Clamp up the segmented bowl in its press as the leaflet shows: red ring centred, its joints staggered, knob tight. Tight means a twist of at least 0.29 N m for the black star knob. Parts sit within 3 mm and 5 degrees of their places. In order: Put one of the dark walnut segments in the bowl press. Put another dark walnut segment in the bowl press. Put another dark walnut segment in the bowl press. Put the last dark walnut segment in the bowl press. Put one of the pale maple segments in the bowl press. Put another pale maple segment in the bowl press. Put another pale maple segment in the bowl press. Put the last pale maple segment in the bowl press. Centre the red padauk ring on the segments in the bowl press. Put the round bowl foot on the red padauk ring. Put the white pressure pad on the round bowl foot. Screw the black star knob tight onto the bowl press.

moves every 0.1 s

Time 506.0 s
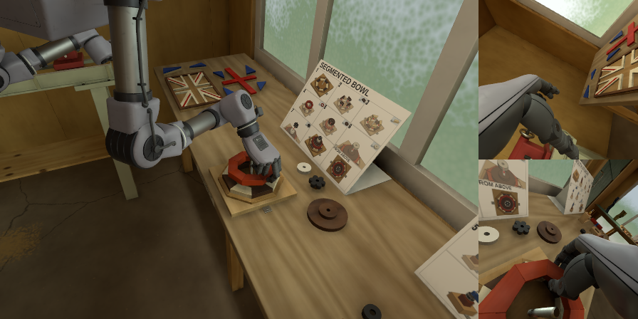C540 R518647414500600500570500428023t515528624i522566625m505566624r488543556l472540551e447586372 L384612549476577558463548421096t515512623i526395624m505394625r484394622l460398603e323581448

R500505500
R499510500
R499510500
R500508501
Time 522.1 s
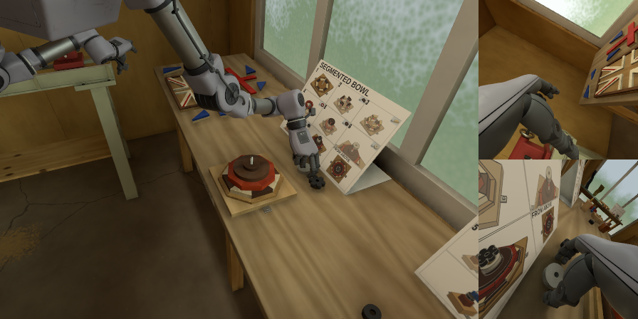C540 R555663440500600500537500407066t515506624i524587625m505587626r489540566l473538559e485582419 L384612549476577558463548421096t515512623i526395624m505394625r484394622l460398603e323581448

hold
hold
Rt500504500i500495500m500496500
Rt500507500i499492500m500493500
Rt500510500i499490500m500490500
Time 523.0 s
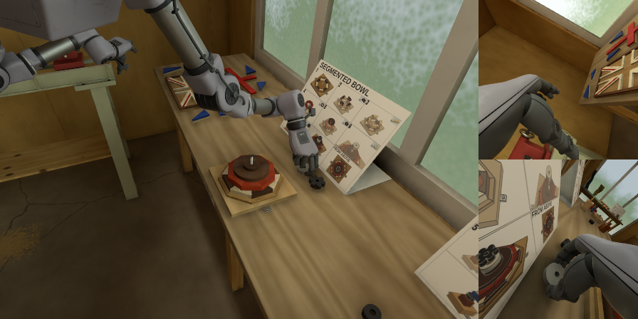C540 R555663440500600500537500407041t515518625i523573625m505574626r489540566l473538559e485582419 L384612549476577558463548421096t515512623i526395624m505394625r484394622l460398603e323581448

Rt501508498i500497499m500496498r500500499l500500499
Rt502516496i499492498m500492497r500500497l500500497
Rt501522495i499490498m500490497
R500493500t501520496r500500497l500500498
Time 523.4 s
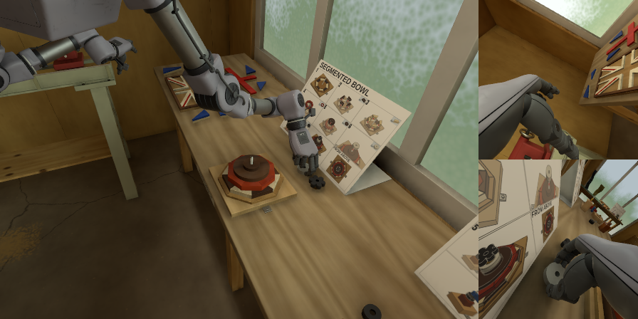C540 R555663440500600500537500407039t515519624i523573625m505573625r489540563l473538557e485582419 L384612549476577558463548421096t515512623i526395624m505394625r484394622l460398603e323581448

R500480500t501521496i499488498m500488497r500500497l500500498
R492470499500493500500l500500498
R479465498500482500500t502521495i499489498r500500497l500500498
R463466495499472501500
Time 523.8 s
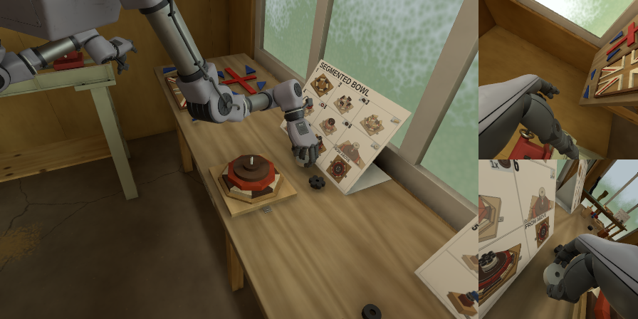C540 R551652440500600501547500412039t514519624i523572625m505573625r489540560l473538554e479586409 L385612549476578558463548421096t515512623i526395624m505394625r484394622l460398603e323581448

R451465493499462501500t503522495r500501497l500501498
R444467492500456500500
R441468490500453500500
R442470486500452500500m500489497r500501499l500501498
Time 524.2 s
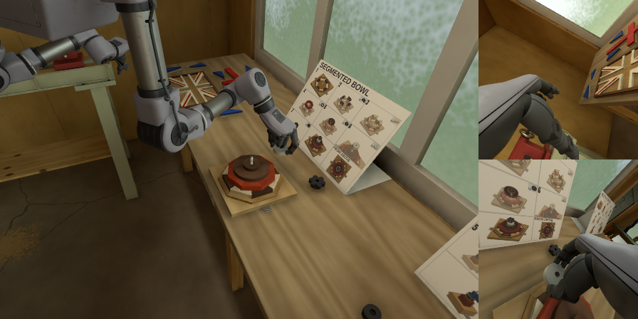C540 R529638437500600500589500454039t515519624i523572625m505573625r488541557l473539553e453589387 L384612549476578558463548421096t515512623i526395624m505394625r484394622l460398603e323581448

R447476478500453500500
R455484472500458500500
R469495474501469500500r500501499l500501500
R481501481501479500500
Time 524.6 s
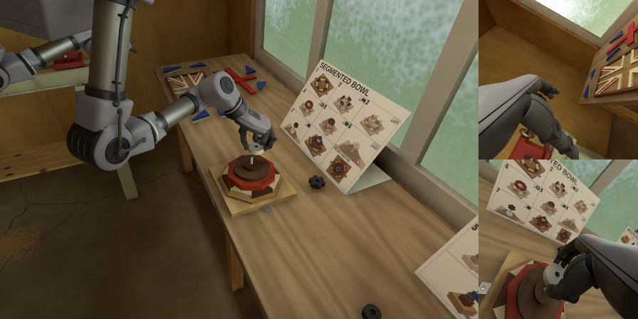C540 R510631427500600499599500511039t515519624i523572625m505573625r488542556l472540551e432579363 L384612549476578558463548421096t515512623i526395624m505394625r484394622l460398603e323581448

R491502491
hold
hold
hold
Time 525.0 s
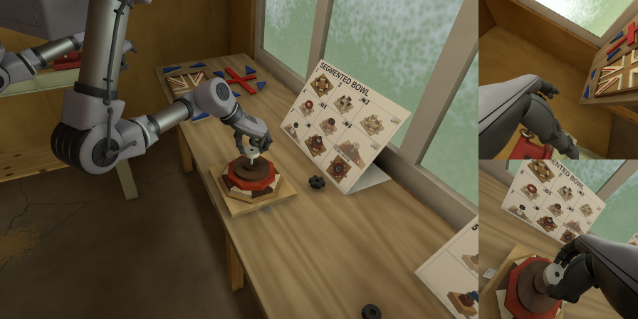C540 R508632425500600500598500519039t515519624i523572625m505573625r488543556l472540551e431576358 L384612549476577558463548421096t515512623i526395624m505394625r484394622l460398603e323581448

R500501499
R500503500
R500505501
R500505502
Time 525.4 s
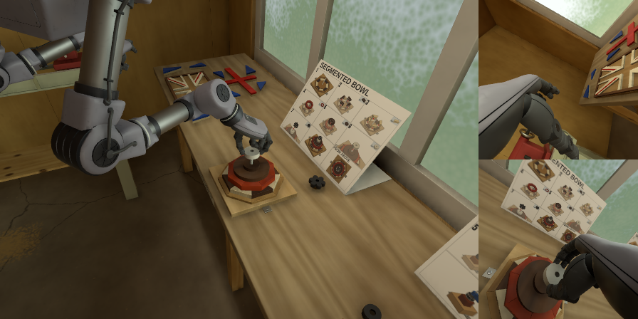C540 R508633425500600500598500519039t515519624i523572625m505573625r488543556l472540551e431576358 L384612549476577558463548421096t515512623i526395624m505394625r484394622l460398603e323581448

R500505501500500501500
R500505500
R501505500
R500505500
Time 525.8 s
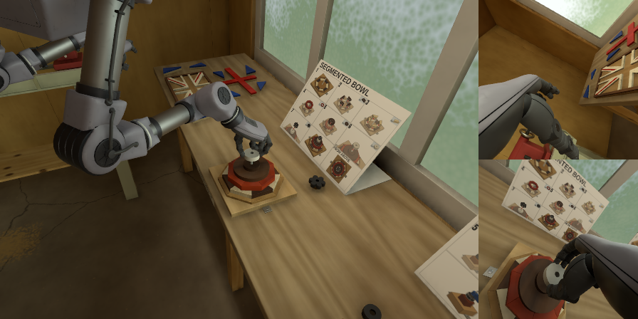C540 R508635425499600500598501519039t515519624i523572625m505573625r488543556l472540551e432577359 L384612549476577558463548421096t515512623i526395624m505394625r484394622l460398603e323581448

R500505500
hold
hold
hold
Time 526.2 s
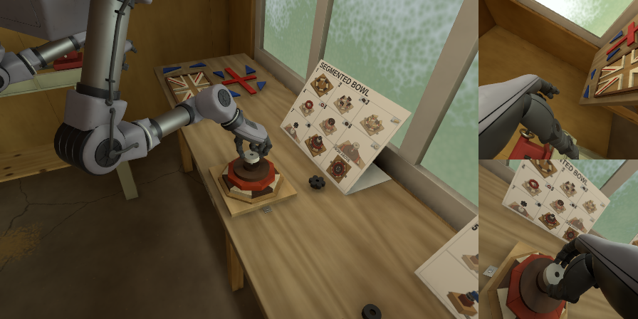C540 R508636425499600500598501519039t515519624i523572625m505573625r488543556l472540551e432577359 L384612549476577558463548421096t515512623i526395624m505394625r484394622l460398603e323581448

R500507500
R500514500
R500514500500500499500
R500510500
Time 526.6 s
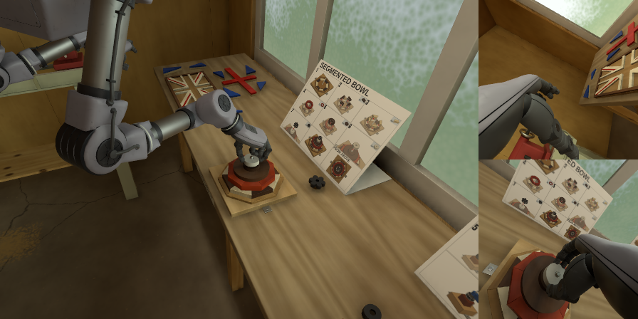C540 R508640425500600500598500519039t515519624i523572625m505573625r488543556l472540551e432577359 L384612549476577558463548421096t515512623i526395624m505394625r484394622l460398603e323581448

R500505500
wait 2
Rt501511498i500495499m500495498
R500500500t500499500i500499500m500499500
Ri500501500m500501500
R500499500
Rt500501500i500501500m500501500
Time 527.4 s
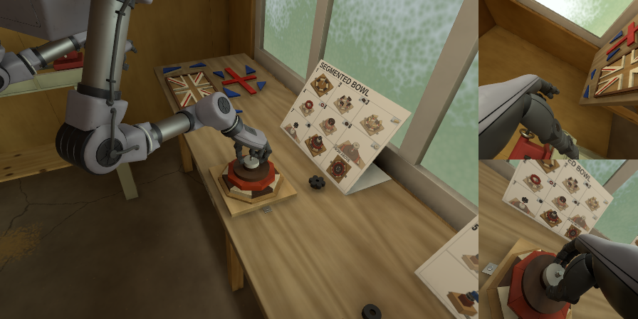C540 R508641425500600500598500519042t515516624i523573625m505574626r488543556l472540551e432577359 L384612549476577558463548421096t515512623i526395624m505394625r484394622l460398603e323581448

R500498500t500499500i500501500m500501500
Rt500496500i501506500m500505500
R500497500t501492500i501509500m500509500r500498505l500499504
R501488500500498500500t501491500i501511500m500511500r500499505
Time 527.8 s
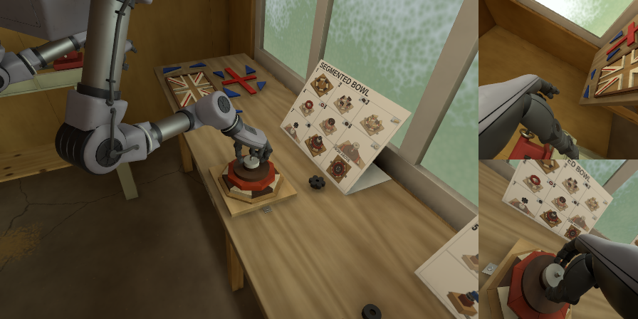C540 R508641425500600500598500519052t515513624i523579625m505579626r488542557l472540552e432577359 L384612549476577558463548421096t515512623i526395624m505394625r484394622l460398603e323581448

R505479500500495500500i501508500r500500506l500499505
R517478498500482500500t500497500r500499506l500499504
R529482497500469500500l500499504
R536488496500462500500r500499503
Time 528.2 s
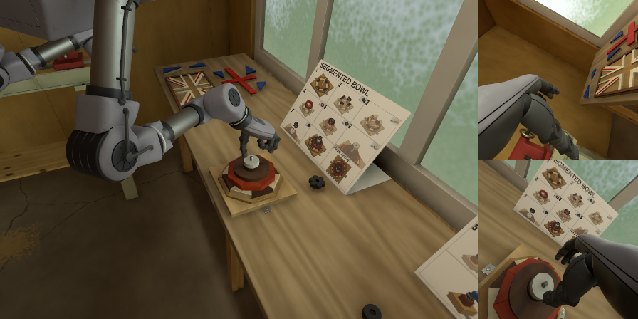C540 R512633425500600500593500537065t515506624i524586625m505586626r489541564l473538557e446573347 L384612549476577558463548421096t515512623i526395624m505394625r484394622l460398603e323581448

R537494496500460501500l500499501
R537500497500458501500
R537504496500458501500
R532506497501465500500
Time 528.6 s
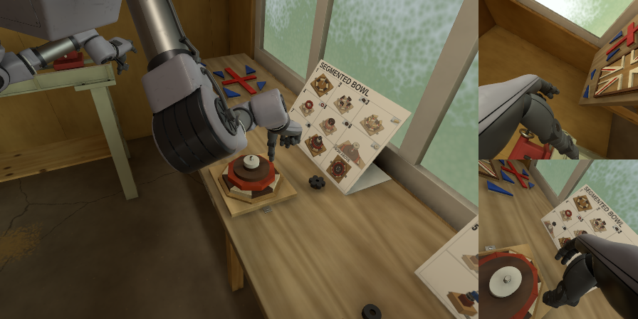C540 R528632423500600499556501583066t515506624i524587625m505587626r489540566l473537559e488551334 L384612549476578558463548421096t515512623i526395624m505394625r484394622l460398603e323581448

R527506498501472500500
R524507498500475500500
R524508498500476500500
R523509497500477500500
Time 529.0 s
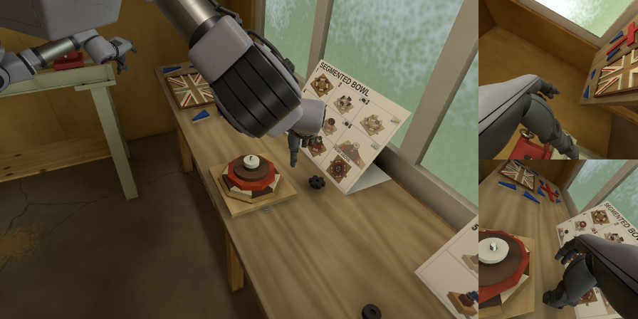C540 R540635422500600500514500599066t515506624i524587625m505587626r489540566l473537559e505541339 L384612549476577558463548421096t515512623i526395624m505394625r484394622l460398603e323581448

R521510498500477500500
R521510498500476500500
R526513498500471501500
R531517497499465500500
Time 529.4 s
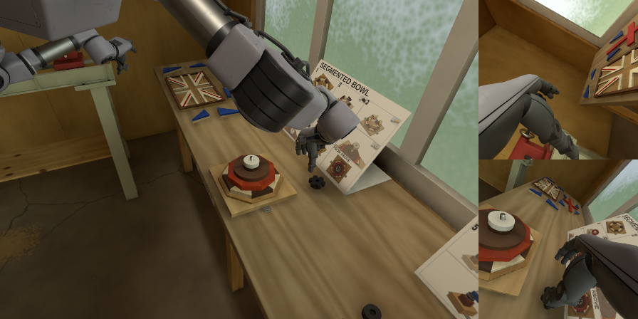C540 R551640420501600500478501597066t515506624i524587625m505587626r489540566l473537559e510548349 L384612549476577558463548421096t515512623i526395624m505394625r484394622l460398603e323581448

R529517499500466501500
R521514500500473501500
R512509499499483500500
hold
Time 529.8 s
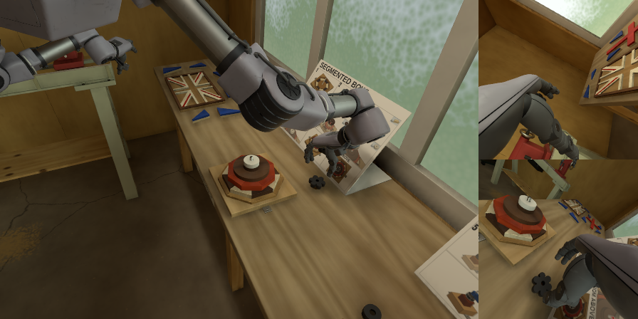C540 R560645421500600501442499581066t515506624i524587625m505587626r489540566l473537559e513561370 L384612549476577559463548421096t515512623i526395624m505394625r484394622l460398603e323581448

hold
R500501499499500500500
hold
hold
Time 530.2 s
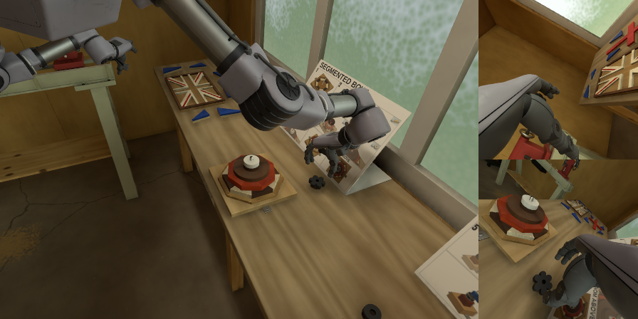C540 R560646420500600500441500581066t515506624i524587625m505587626r489540566l473537559e513562371 L384612549476577558463548421096t515512623i526395624m505394625r484394622l460398603e323581448

R500510499
R500520499
R500526501
R500526501
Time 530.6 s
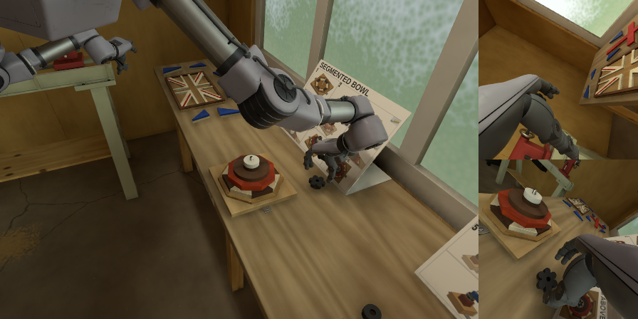C540 R560653420500600500441500581066t515506624i524587625m505587626r489540566l473537559e512565378 L384612549476577558463548421096t515512623i526395624m505394625r484394622l460398603e323581448

R500524500
R500519500
R500511500
hold
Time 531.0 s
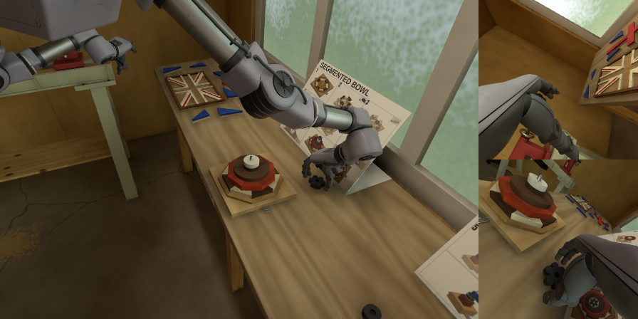C540 R560661420500600500441500581066t515506624i524587625m505587626r489540566l473537559e513567388 L384612549476577559463548421096t515512623i526395624m505394625r484394622l460398603e323581448

hold
hold
Rt500502500i500498500m500498500
Rt500505500i500495500m500494500
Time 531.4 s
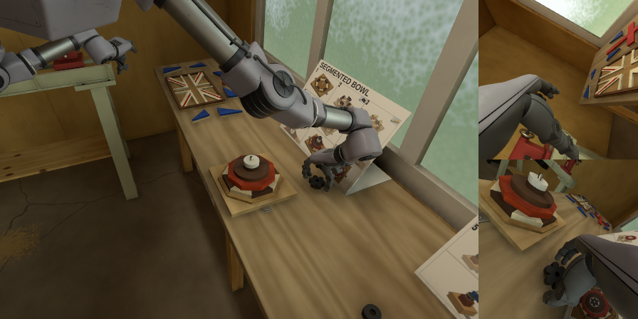C540 R560661420500600500441500581064t515507624i524586625m505586626r489540566l473537559e513567388 L384612549476577558463548421096t515512623i526395624m505394625r484394622l460398603e323581448

Rt500509500i499492500m500491500
R500499500t500511500i499490500m500490500
Rt500511500i499489500m500490500
R500500500t500510500i499489500m500489500
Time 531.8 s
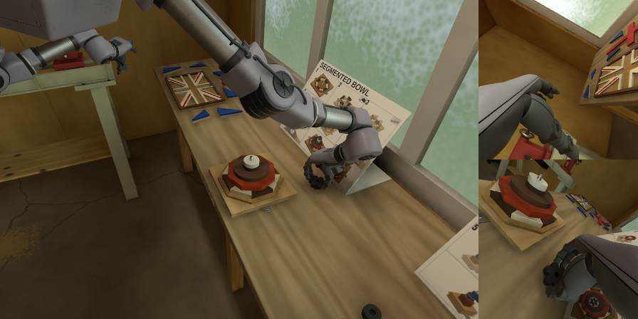C540 R560660420500600500441500581042t515518625i523574626m505574626r489540566l473537559e513567388 L384612549476577558463548421096t515512623i526395624m505394625r484394622l460398603e323581448

Rt500499500i500495500m500499499
Rt500508498i500497499m500496498r500500499
Rt501520496i500494498m500493497r500500497l500500498
Rt502527493i499490497m500489496
R500498500r500500497l500500497
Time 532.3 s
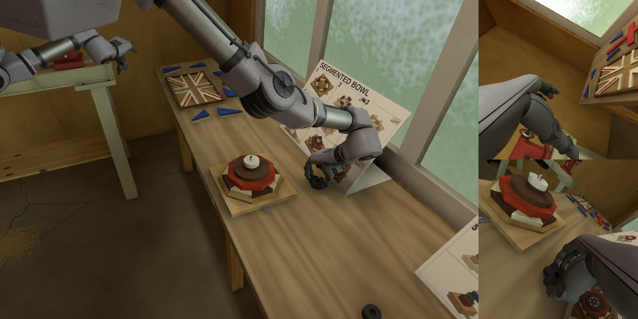C540 R560661420500600500441500581039t515519624i523573625m505573625r489540563l473537558e513567388 L384612549476577558463548421096t515512623i526395624m505394625r484394622l460398603e323581448

R500489500t503526493i499486497m500486496r500500497
R499478500t503525494l500500498
R491467500500495500500r500500497l500500498
R480460501500490500500
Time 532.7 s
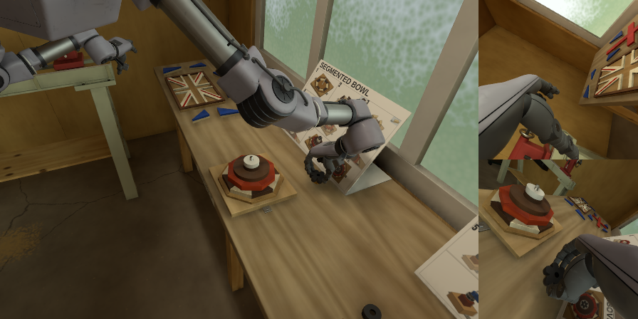C540 R559652420501600499439501579038t515519624i523573625m505572625r489540560l473537555e511565376 L384612549476578558463548421096t515512623i526395624m505394625r484394622l460398603e323581448

R468459503500484501500r500501497l500501498
R458461503501479501500
R452464504501475501500
R448468503500474501500r500501499l500501498
